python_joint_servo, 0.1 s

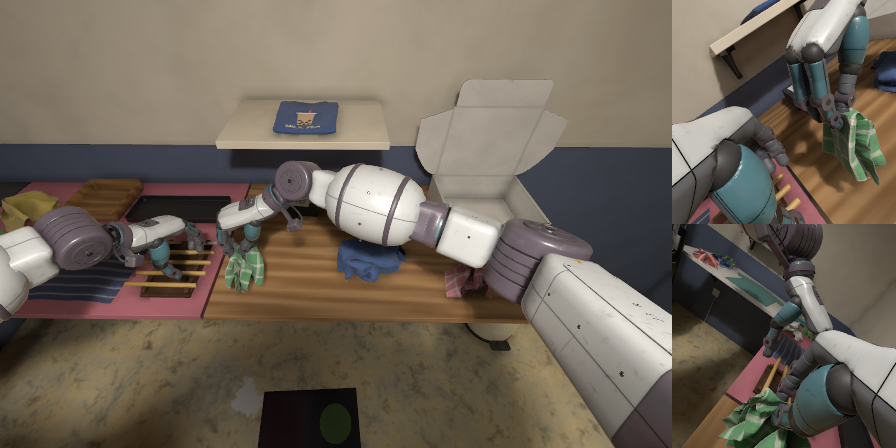R joints 81 16 -77 82 96 -48 -41, 665 241 951, 0 25 -97, -5 97 25, 0, tips 22 50 154, 30 71 155, 6 64 156. L joints 48 73 -48 113 55 -40 28, 648 366 936, 11 -9 -99, -95 28 -13, 60, tips 21 -18 153, 30 -98 155, 6 -99 154. Torso joints 525. Base. Head 0 43. Camera 164 0 1505, 73 0 -68, 0 -100 0
right.servo_j([1.409, 0.271, -1.351, 1.433, 1.668, -0.836, -0.721])
right.gripper.move(0.000)
right.move_thumb(0.022, 0.050, 0.154)
right.move_index(0.030, 0.071, 0.155)
right.move_middle(0.006, 0.064, 0.156)
left.servo_j([0.838, 1.279, -0.833, 1.974, 0.952, -0.700, 0.488])
left.gripper.move(0.060)
left.move_thumb(0.021, -0.018, 0.153)
left.move_index(0.030, -0.098, 0.155)
left.move_middle(0.006, -0.099, 0.154)
torso.move(0.525)
base.move(0.000, 0.000, 0.000)
head.move(-0.001, 0.752)

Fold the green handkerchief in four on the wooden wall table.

right.servo_j([1.409, 0.285, -1.343, 1.449, 1.668, -0.832, -0.712])
right.move_thumb(0.023, 0.067, 0.148)
right.move_index(0.030, 0.061, 0.151)
right.move_middle(0.006, 0.057, 0.153)
left.servo_j([0.827, 1.284, -0.828, 1.961, 1.001, -0.652, 0.487])
left.gripper.move(0.049)
left.move_thumb(0.021, -0.025, 0.153)
left.move_index(0.030, -0.093, 0.155)
left.move_middle(0.006, -0.092, 0.154)
head.move(-0.003, 0.752)
